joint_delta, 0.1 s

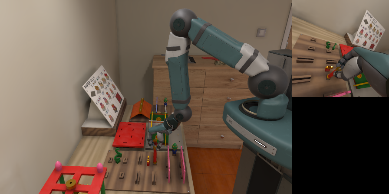R joints 48 54 135 -47 13, 338 -279 108, 11 7 -99, 52 -85 0, 13, tips 15 31 125, 21 59 126, 4 60 126. Torso joints 785. Base. Camera 642 480 745, -30 -86 -42, -94 33 -1

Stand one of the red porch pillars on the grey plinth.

R500501500500500487t502514495i500494497m500497497 B500500500
